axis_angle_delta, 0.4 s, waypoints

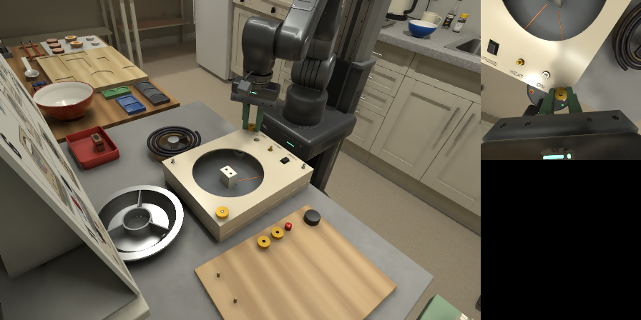R 388 70 934, 0 0 -100, 54 -84 0, 22. Base. Camera 841 507 1345, -53 -55 -65, -76 65 8

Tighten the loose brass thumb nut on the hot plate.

position: 0.0 0.0 0.0; rotation: 0.00 0.00 -1.00 53.3; gripper: 0.0
base: 0.0 0.0 0.0
